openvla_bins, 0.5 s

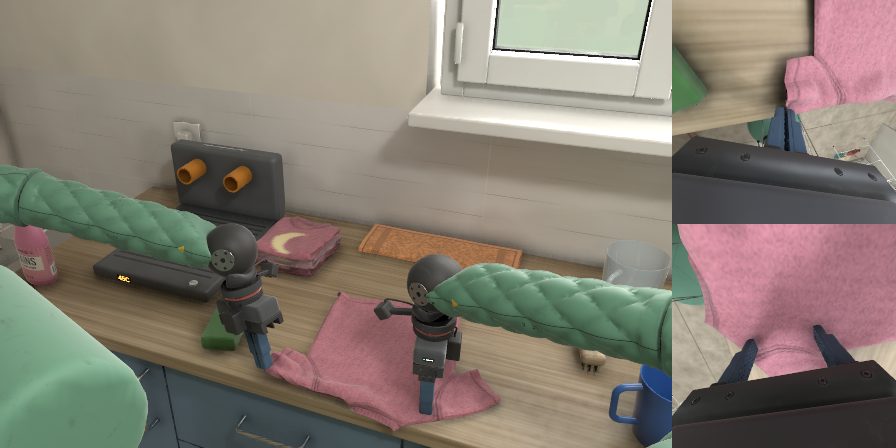R 155 273 1032, 2 88 47, 25 -46 85, 79. L -125 235 1070, 22 92 31, 74 5 -67, 3. Camera 744, -2 -88 -47

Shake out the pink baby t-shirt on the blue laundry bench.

128 128 128 128 128 128 182 122 130 128 128 128 128 11
